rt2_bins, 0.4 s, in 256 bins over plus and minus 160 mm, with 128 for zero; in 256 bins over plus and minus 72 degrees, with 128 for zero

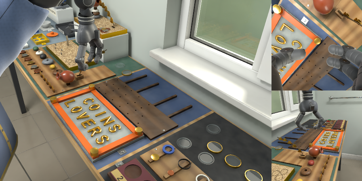R 474 274 124, -1 -1 -100, 37 93 -1, 46, tips 0 -35 159, 15 33 160, -15 33 160. Base. Camera 596 -680 623, 6 83 -55, 100 -6 2

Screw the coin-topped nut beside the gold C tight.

0 128 128 132 128 128 128 178 128 128 128 128 128 128 128 128 128 128 128 128
